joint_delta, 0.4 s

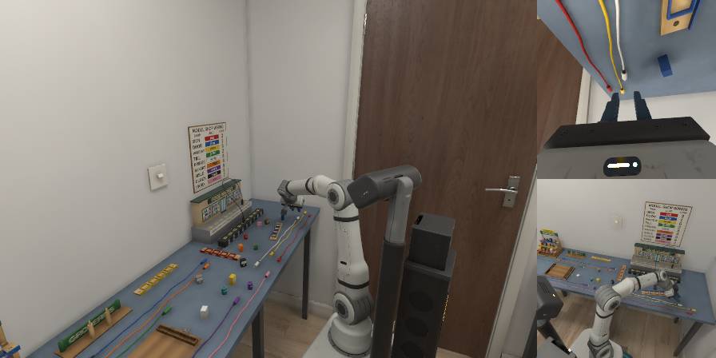R joints 23 7 101 -45 52 -103, 511 -324 70, 17 -68 -72, 97 23 1, 26. Torso joints 148. Base. Camera -205 836 622, 59 -76 -27, -79 -61 -1

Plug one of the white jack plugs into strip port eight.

R512525530467461550500 B500500500
